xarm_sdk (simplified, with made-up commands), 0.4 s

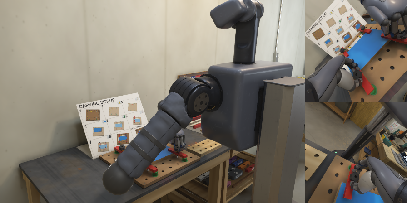R 414 -27 53, 0 1 -100, -100 4 0, 26, tips 15 24 124, 24 64 125, 6 66 124, -10 40 64, -21 39 57. L 389 171 53, 0 0 -100, -99 13 0, 26, tips 17 -27 124, 24 -67 126, 6 -68 125, -10 -40 64, -21 -39 58. Base. Camera -507 762 628, 79 -55 -26, -57 -82 0
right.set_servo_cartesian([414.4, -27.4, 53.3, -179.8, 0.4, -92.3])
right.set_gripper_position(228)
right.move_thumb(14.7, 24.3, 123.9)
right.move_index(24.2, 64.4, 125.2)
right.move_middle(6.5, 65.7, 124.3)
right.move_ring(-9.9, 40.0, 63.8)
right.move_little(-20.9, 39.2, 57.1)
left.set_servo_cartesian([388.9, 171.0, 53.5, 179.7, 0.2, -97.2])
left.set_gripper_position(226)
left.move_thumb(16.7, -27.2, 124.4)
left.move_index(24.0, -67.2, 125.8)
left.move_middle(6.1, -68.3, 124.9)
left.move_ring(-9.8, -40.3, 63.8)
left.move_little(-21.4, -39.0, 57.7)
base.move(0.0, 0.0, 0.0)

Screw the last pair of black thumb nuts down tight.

right.set_servo_cartesian([413.2, -27.5, 53.5, -180.1, 0.1, -136.6])
right.set_gripper_position(95)
right.move_thumb(17.3, 40.6, 120.5)
right.move_index(23.0, 57.4, 123.1)
right.move_middle(5.9, 60.3, 122.3)
right.move_ring(-9.8, 39.9, 59.1)
right.move_little(-20.7, 39.2, 54.4)
left.set_servo_cartesian([388.6, 171.1, 53.6, 179.8, 0.0, -142.2])
left.set_gripper_position(91)
left.move_thumb(15.7, -46.1, 118.4)
left.move_index(22.0, -56.2, 122.3)
left.move_middle(6.0, -60.9, 122.5)
left.move_ring(-9.8, -40.2, 59.3)
left.move_little(-20.2, -40.0, 54.3)
